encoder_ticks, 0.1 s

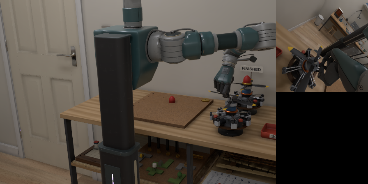R joints 98 58 -115 100 115 -95 -143, 408 -265 169, 6 7 -100, -100 0 -6, 2, tips 17 34 106, 18 57 109, 7 45 63, -10 43 56, -22 42 50. Torso joints 775. Base. Camera -1102 -712 695, 82 49 -30, 50 -86 -5
3165,2705,736,3185,3355,964,418,2,17,34,106,18,57,109,7,45,63,-10,43,56,-22,42,50,775,0,0,2048

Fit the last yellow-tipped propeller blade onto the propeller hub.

3159,2702,734,3182,3349,968,415,0,18,40,103,19,49,104,7,45,63,-10,44,56,-22,42,50,775,0,0,2048
